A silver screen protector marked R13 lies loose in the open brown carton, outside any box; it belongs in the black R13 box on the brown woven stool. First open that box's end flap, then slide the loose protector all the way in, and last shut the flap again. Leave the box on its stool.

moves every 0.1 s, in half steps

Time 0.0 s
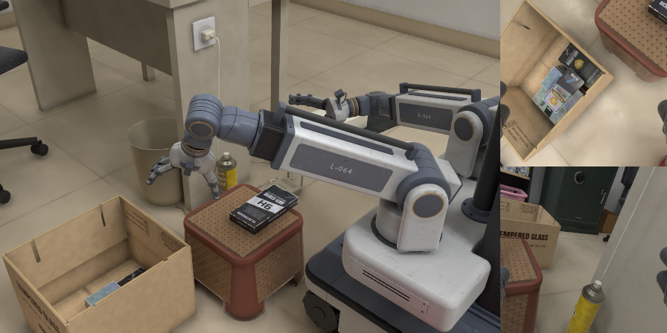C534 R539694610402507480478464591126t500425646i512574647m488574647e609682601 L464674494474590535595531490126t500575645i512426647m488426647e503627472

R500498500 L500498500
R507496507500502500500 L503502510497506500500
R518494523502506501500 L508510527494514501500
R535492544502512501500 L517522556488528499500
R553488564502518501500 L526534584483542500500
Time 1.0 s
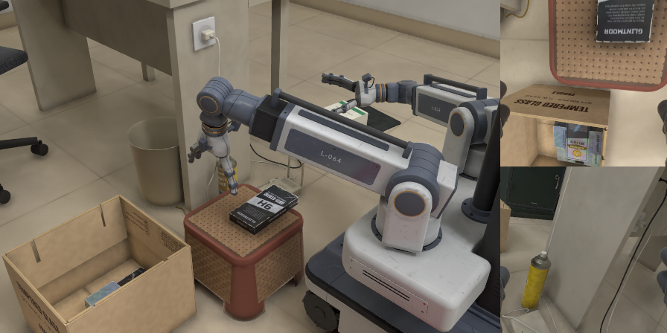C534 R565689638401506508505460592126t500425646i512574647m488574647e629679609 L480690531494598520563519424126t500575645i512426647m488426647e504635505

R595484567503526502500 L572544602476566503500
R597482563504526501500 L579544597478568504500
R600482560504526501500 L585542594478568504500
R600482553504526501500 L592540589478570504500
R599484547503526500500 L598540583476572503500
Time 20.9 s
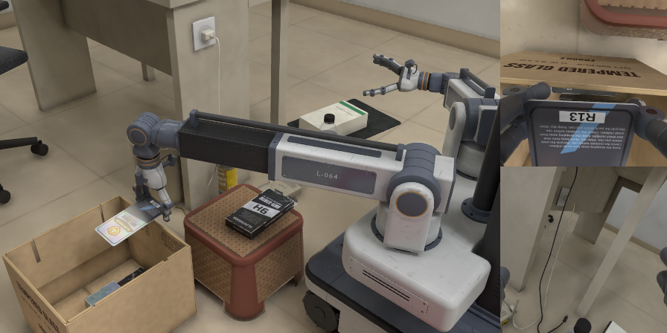C534 R602684659408505540534456583126t500425646i512574647m488574647e655675611 L440716531499600505571504430064t500544645i512464646m488463646e464655518

L577494603504500498500
L579492600505500496500
L584492596
L589492592505498496500
L594494588
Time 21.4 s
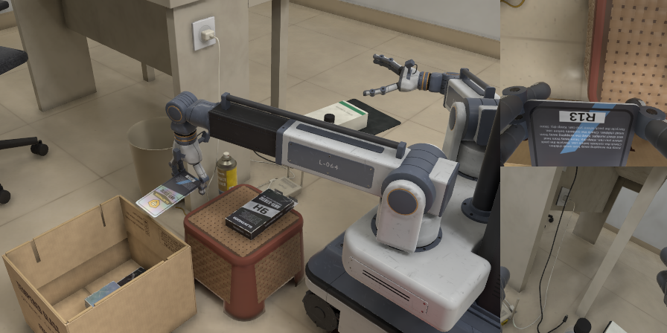C534 R603684659408505540534456583126t500425646i512574647m488574647e655675611 L462715557501600508572505430064t500544645i512464646m488463646e482654538

L598492583503498495500
L601492578503500495500
L605492574503500495500
L608494569503500495500
L612494564502498494500
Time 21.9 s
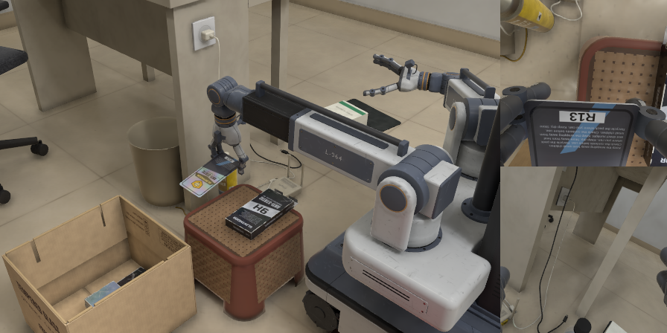C534 R603684659408505540534456583126t500425646i512574647m488574647e655675611 L489714578504599510572504431064t500544645i512464646m488463646e504654553

L613492558502498494500
L615492552502500494500
L620494545502500494500
L623494540502500494500
L623492533500498493500
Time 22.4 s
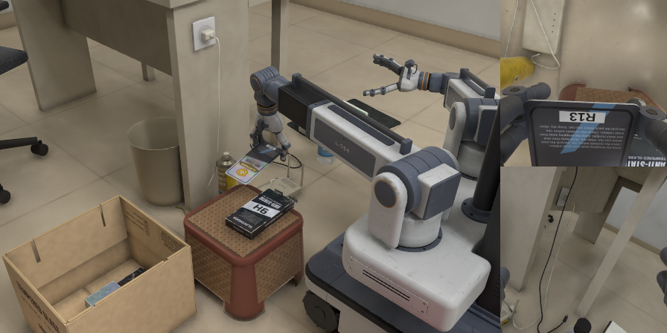C534 R603684659408505540534456583126t500425646i512574647m488574647e655675611 L520713591508599511573502432064t500544645i512464646m488463646e528653563

L624492529500498493500
L622494522500500493500
L617498514500500493500
L596510509500500493500
L571522503499500494500
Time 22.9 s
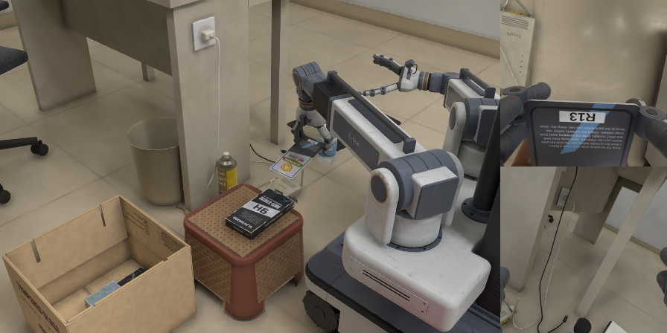C534 R603684659408505540534456583126t500425646i512574647m488574647e655675611 L551713596513599511574498432064t500544645i512464646m488463646e550653566

L538536502
L514544500
L503540500
L500526500
L498512499
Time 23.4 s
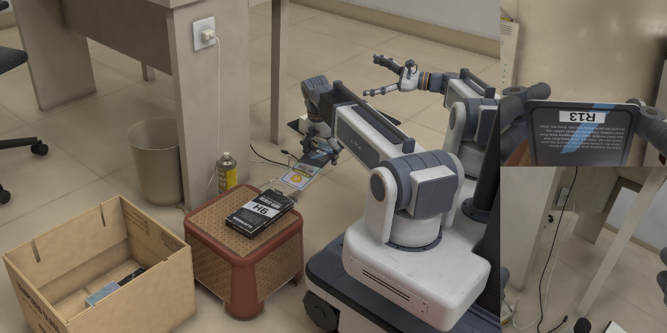C534 R603684659408505540534456583126t500425646i512574647m488574647e655675611 L556723596515598510574496432064t500544645i512464646m488463646e554661566

hold
hold
hold
L497500498
L493502493502500501500
L486506488
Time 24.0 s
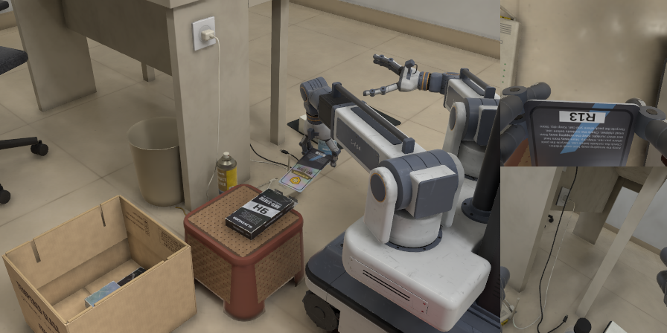C534 R603684659408505540534456583126t500425646i512574647m488574647e655675611 L555724596514598511574497432064t500544645i512464646m488463646e553662565

L483510483502498501500
L483512483502498501500
L483512483
L484510484502500501500
L484508481
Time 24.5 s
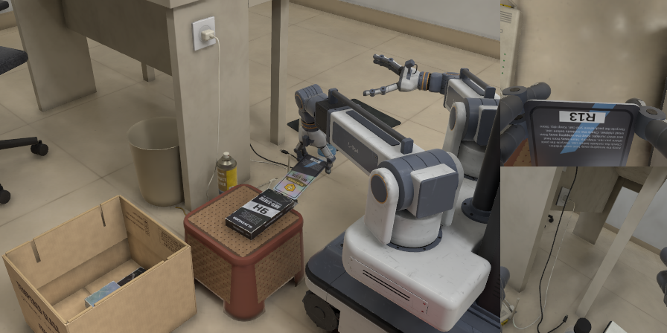C534 R603684659408505540534456583126t500425646i512574647m488574647e655675611 L551727592514598512574498433064t500544645i512464646m488463646e551665561

L482508477
L478508475499500502500
L477506474
L475506473499500502500
L475506470498500503500
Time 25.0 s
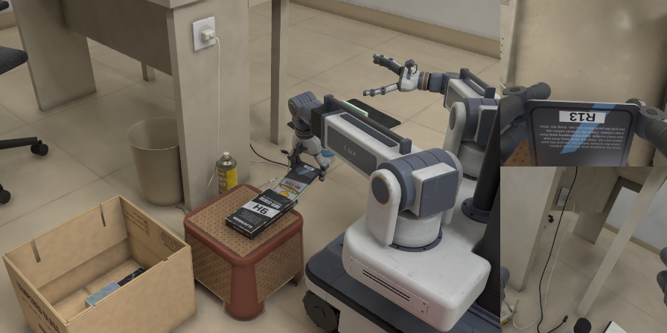C534 R603684659408505540534456583126t500425646i512574647m488574647e655675611 L545729585513598512574499433064t500544645i512464646m488463646e547666555

L471508468495500504500
L471508468495500504500
L473508472
L475506473497500505500
L477506474495500504500
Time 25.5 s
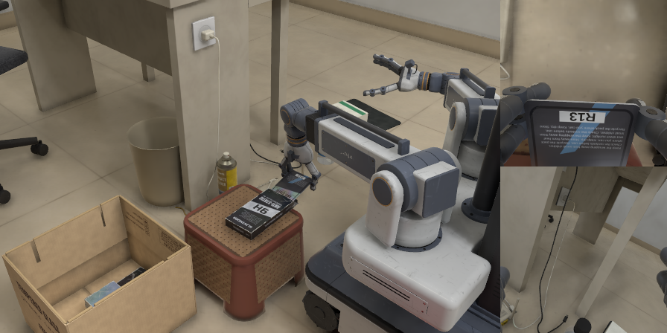C534 R603684659408505540534456583126t500425646i512574647m488574647e655675611 L538732577510599509574499433064t500544645i512464646m488463646e543668550

L482504480495500504500
L489502488
L495500494
hold
hold
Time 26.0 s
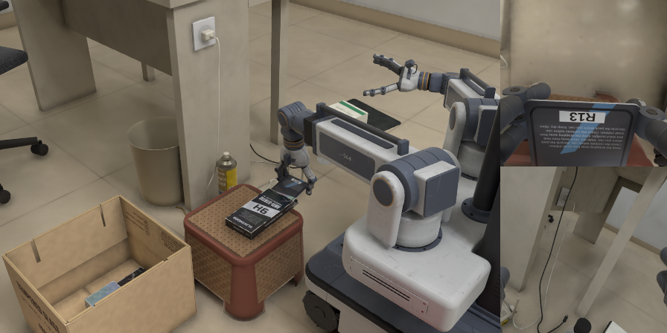C534 R603684659408505540534456583126t500425646i512574647m488574647e655675611 L535733574508599507574498433064t500545645i512464646m488463646e541669548

hold
Lt500497500i500503500m500503500
Lt500501500i500501500m500501500
Lt500501500i500498500m500498500
Lt500502500i500497500m500497500
Lt500503500i500496500m500496500
Lt500508500i500488500m500489500
Lt500515500i500482500m500482500
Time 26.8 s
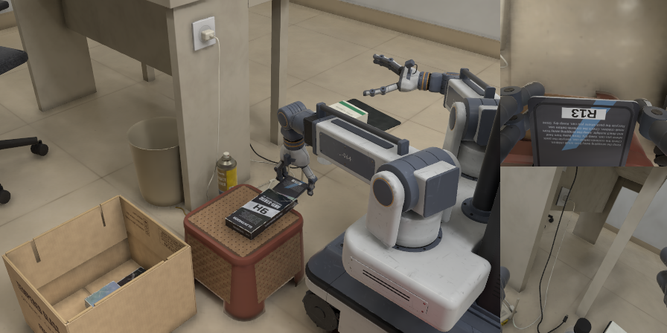C534 R603684659408505540534456583126t500425646i512574647m488574647e655675611 L535733574508599507574498433079t500552645i512456647m488455647e542668548

Lt500510500m500485500
Lt500504500
hold
hold
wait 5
L501490498
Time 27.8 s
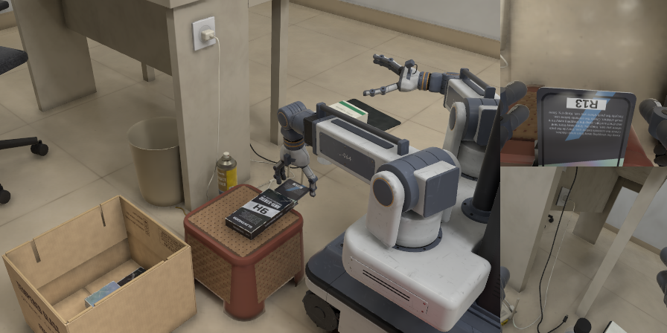C534 R603684659408505540534456583126t500425646i512574647m488574647e655675611 L535733574508599507574498433097t500558645i512443646m488443647e542668548

L501482498
L500472500500492500500
L498464499498482503500
L500464497497462508500
L500472497496442512500
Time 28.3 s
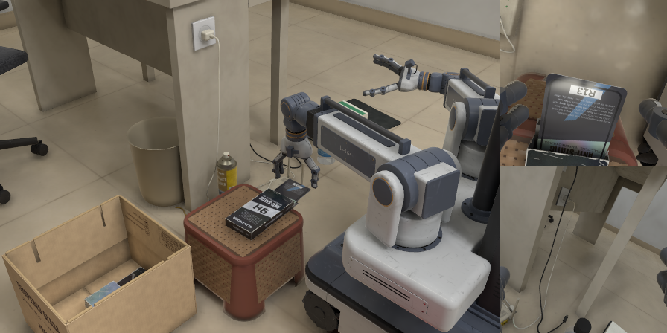C534 R603684659408505540534456583126t500425646i512574647m488574647e655675611 L535725574503600506586501449098t500558645i512443646m488443647e543663548

L498480496493424517500
L496484495492414519500
L496488495492408519500
L495488497491406520500
L497488498491406520500
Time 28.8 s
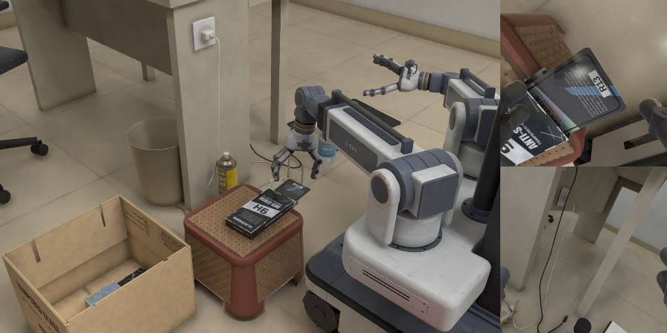C534 R603684659408505540534456583126t500425646i512574647m488574647e655675611 L534722573486599496598514517098t500558645i512443646m488443647e551660552

L497488498493410520500
L495496497493422517500
L493506495495436514500
L495520497496460509500
L496526495498480503500
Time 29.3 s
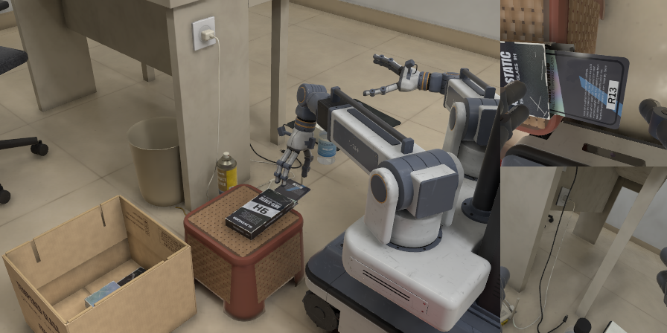C534 R603684659408505540534456583126t500425646i512574647m488574647e655675611 L532724571481596479565529570098t500558645i512443646m488443647e552663560

L498524496499492502500
L497516498
L498508499
hold
hold
L495498494
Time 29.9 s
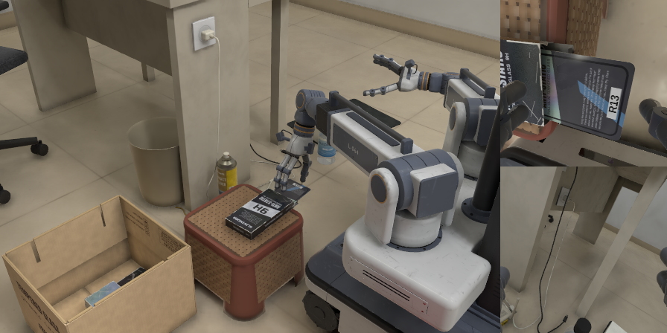C534 R603684659408505540534456583126t500425646i512574647m488574647e655675611 L532727571481596478564529571098t500558645i512443646m488443647e551666561

L488500486
L480502476
L475502470
L471502468500502500500
L469502468
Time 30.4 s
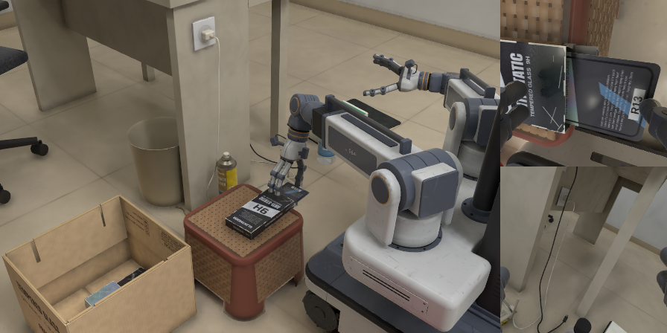C534 R603684659408505540534456583126t500425646i512574647m488574647e655675611 L526728565481596479564529571098t500558645i512443646m488443647e547667555

L472502470
L475502473501500498500
L478504475504500498500
L482504477504500498500
L484502481502500497500
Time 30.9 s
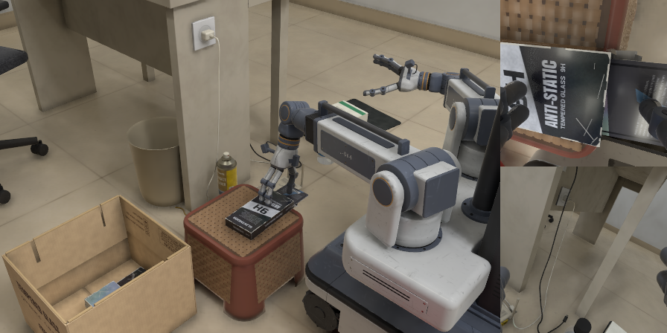C534 R603684659408505540534456583126t500425646i512574647m488574647e655675611 L520729558482596480565527571098t500558645i512443646m488443647e542667548

L484502484503500495500
L488502486506500495500
L492502490508500496500
L495502494506500495500
L498504496505500496500
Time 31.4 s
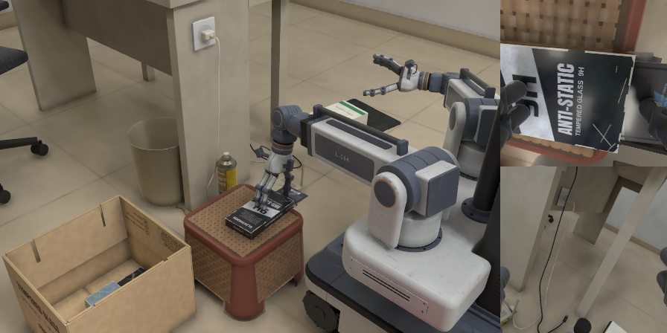C534 R603684659408505540534456583126t500425646i512574647m488574647e655675611 L517730555486598485566521572098t500558645i512443646m488443647e538667543

L498502499504500498500
hold
hold
hold
Lt500490500i500509500m500509500
L501502498501500498500t500487500i500513500m500513500
